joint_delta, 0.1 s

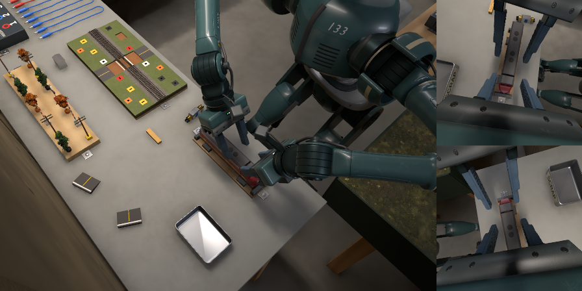R joints 121 -1 -122 76 -26 50 -51, 457 138 98, -8 48 -87, 99 17 0, 50. L joints 126 63 -124 109 -50 58 -48, 442 199 95, 10 -57 -82, -98 -18 0, 50. Torso joints 296. Camera 745 473 789, -31 -44 -84, -85 53 4

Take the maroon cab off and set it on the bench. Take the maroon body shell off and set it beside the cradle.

R489502497510495482499500 L487500497501494489493500
